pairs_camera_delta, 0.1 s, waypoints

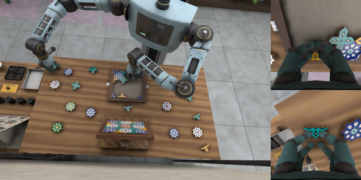R -539 -139 987, -8 42 90, 92 39 -10, 17, tips 19 -17 131, 19 16 132, -19 13 131, -19 -12 131. L -16 -91 1004, -8 42 91, -100 -7 -5, 0, tips 19 6 131, 19 -9 130, -19 -17 131, -19 14 131. Base. Camera 897, 8 -42 -91

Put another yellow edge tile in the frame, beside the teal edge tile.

R: position x=+0 y=+0 z=-1 rotation rx=+0.0 ry=-0.3 rz=-0.7 grip=+1 thumb thumb_x=+0 thumb_y=+0 thumb_z=+0 index index_x=+0 index_y=+0 index_z=+0 middle middle_x=+0 middle_y=-6 middle_z=+0 ring ring_x=+0 ring_y=+6 ring_z=+0 | L: position x=+0 y=-2 z=-5 rotation rx=+0.2 ry=-0.5 rz=-0.7 grip=+28 thumb thumb_x=+0 thumb_y=+16 thumb_z=+1 index index_x=+0 index_y=-13 index_z=+1 middle middle_x=+0 middle_y=-4 middle_z=+0 ring ring_x=+0 ring_y=+7 ring_z=+0 | base forward=+0 left=+0 turn_left=+0.0
